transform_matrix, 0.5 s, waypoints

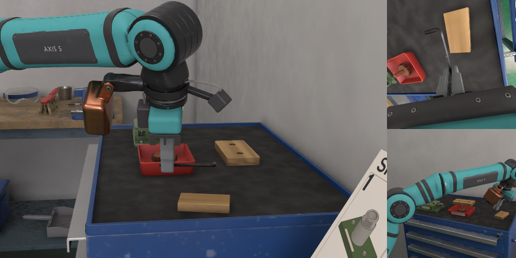R 657 -530 1034, 8 33 -94, -25 -91 -34, 4. Camera 493 -1310 1277, 25 94 -23, 97 -25 1
matrix: 0.965 -0.250 0.083 0.657 -0.263 -0.905 0.334 -0.530 -0.008 -0.344 -0.939 1.034; gripper: 0.004

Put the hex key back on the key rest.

matrix: 0.941 -0.310 0.133 0.656 -0.338 -0.859 0.384 -0.551 -0.004 -0.406 -0.914 1.000; gripper: 0.000
